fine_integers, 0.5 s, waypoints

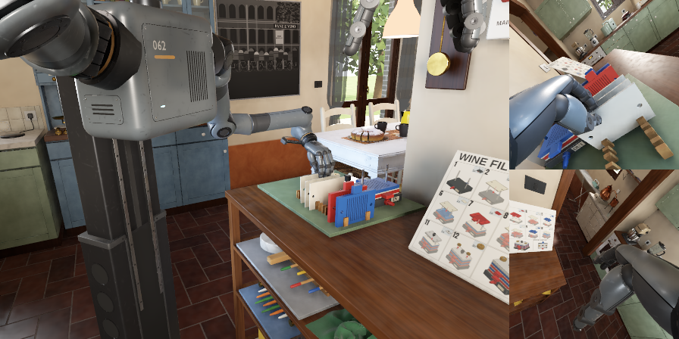R 554 -145 522, 0 0 -100, 100 0 0, 96, tips 17 -13 122, 29 106 123, 6 107 125, -18 107 121. L 289 558 111, 27 -22 -94, -72 60 -35, 0, tips 16 -40 123, 24 -54 124, 6 -54 124, -13 -55 121. Base. Camera 569 -582 499, -42 86 -30, 90 43 -3
55410,-14471,52166,-22209,-22217,11,9600,1685,-1271,12193,2906,10596,12349,560,10700,12461,-1797,10679,12108,28900,55801,11144,-12562,26740,-4772,0,1635,-3979,12266,2412,-5412,12437,560,-5441,12439,-1332,-5539,12076,0,0,0

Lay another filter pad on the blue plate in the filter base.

55403,-14529,52163,-22206,-22216,2,9600,1682,-1267,12195,2905,10593,12350,560,10697,12462,-1797,10676,12109,28916,55682,14849,-13163,27753,-2335,36,2253,-7267,10431,2213,-3511,11527,560,-4373,11919,-1334,-4964,11825,1,0,-1
